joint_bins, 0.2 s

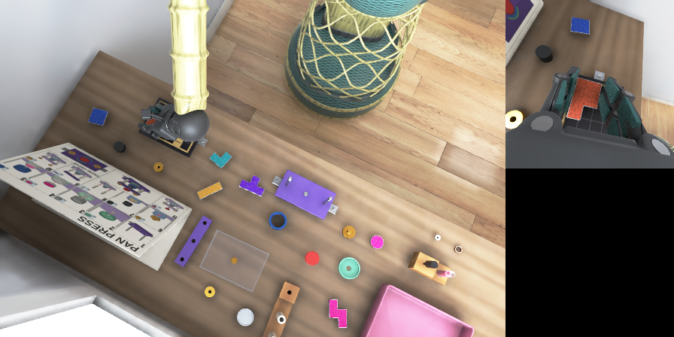R joints 135 26 8 93 106 70 135, 765 -539 859, -12 -65 -75, -98 19 0, 46. Torso joints 490. Camera 1055 -162 1933, -21 -6 -98, -28 96 0

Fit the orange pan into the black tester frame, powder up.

126 128 128 128 127 126 130 85 128
